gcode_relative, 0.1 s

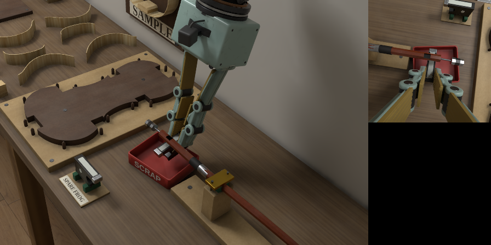R 994 -214 67, -29 -1 -96, -2 100 0, 16. Camera 548 -731 657, 51 58 -64, 78 -62 5

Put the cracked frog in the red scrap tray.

G91 G1 X-1.7 Y-0.3 Z-2.8 A-0.1 B0.5 C-0.1 S13.8
